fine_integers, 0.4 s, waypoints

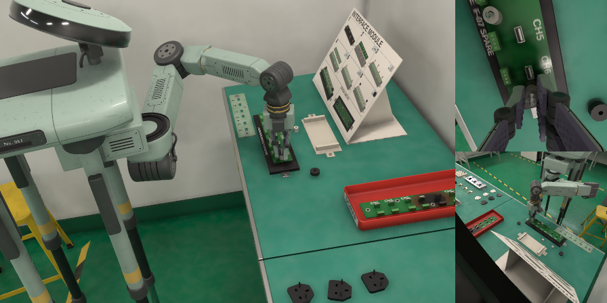R 593 50 54, 0 0 -100, 93 -37 0, 12. Base. Camera 253 -1074 939, 13 79 -59, 96 -24 -11
59328,4985,5428,25976,17600,33,1241,0,0,0

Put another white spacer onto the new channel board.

59328,4985,5628,26112,17392,35,2060,-60,9,0
